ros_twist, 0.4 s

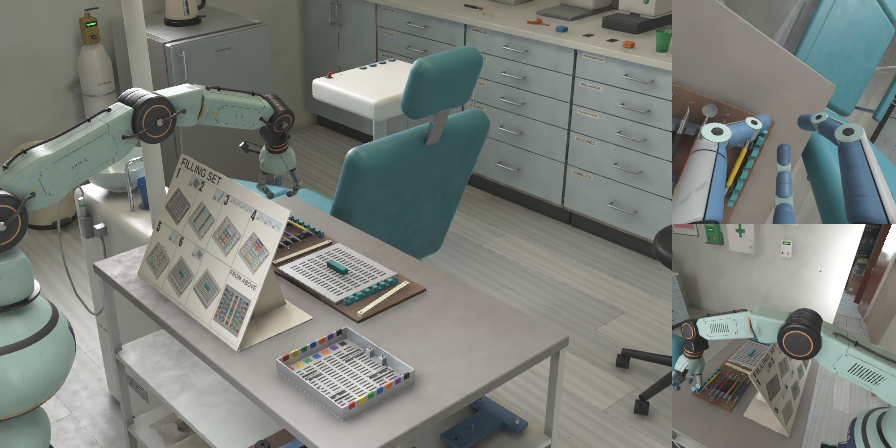R 735 102 85, 21 31 -93, 98 -5 21, 37, tips 0 -26 147, 23 13 147, -23 13 147. Base. Camera -467 -1635 1015, 56 70 -44, 77 -63 -3

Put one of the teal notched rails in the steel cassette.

twist: {linear: {x: 0.000, y: -0.001, z: -0.019}, angular: {x: 0.00, y: 0.00, z: -0.02}}
gripper: {position: 0.037}
thumb: {thumb_x: 0.000, thumb_y: 0.000, thumb_z: 0.000}
index: {index_x: 0.000, index_y: 0.000, index_z: 0.000}
middle: {middle_x: 0.000, middle_y: 0.000, middle_z: 0.000}
cmd_vel: {linear: {x: 0.000, y: 0.000}, angular: {z: 0.000}}
